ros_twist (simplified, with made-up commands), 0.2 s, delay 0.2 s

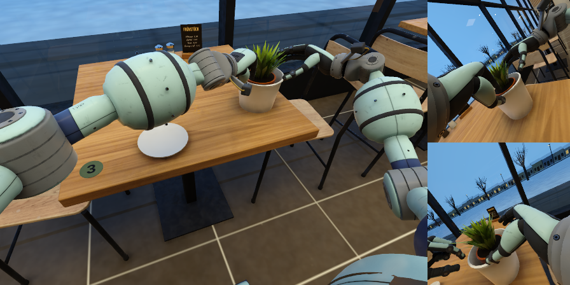R 652 -445 143, 36 85 -40, 93 -30 21, 89, tips 15 -5 124, 21 99 125, 4 99 125, -12 99 122. L 624 -319 130, 33 -43 -84, -51 67 -54, 6, tips 15 -32 124, 16 -61 125, 6 -44 74, -10 -40 66. Camera 124 -28 441, 67 -25 -70, -34 -94 1

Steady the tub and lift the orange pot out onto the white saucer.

right_twist: {linear: {x: 0.000, y: 0.000, z: 0.000}, angular: {x: 0.00, y: 0.00, z: 0.00}}
right_gripper: {position: 0.090}
right_thumb: {thumb_x: 0.000, thumb_y: 0.000, thumb_z: 0.000}
right_index: {index_x: 0.000, index_y: 0.000, index_z: 0.000}
right_middle: {middle_x: 0.000, middle_y: 0.000, middle_z: 0.000}
right_ring: {ring_x: 0.000, ring_y: 0.000, ring_z: 0.000}
left_twist: {linear: {x: 0.004, y: -0.005, z: -0.067}, angular: {x: 0.00, y: 0.00, z: 0.00}}
left_gripper: {position: 0.004}
left_thumb: {thumb_x: 0.001, thumb_y: -0.014, thumb_z: -0.001}
left_index: {index_x: 0.001, index_y: 0.005, index_z: -0.001}
left_middle: {middle_x: 0.000, middle_y: 0.000, middle_z: 0.000}
left_ring: {ring_x: 0.000, ring_y: 0.000, ring_z: 0.000}
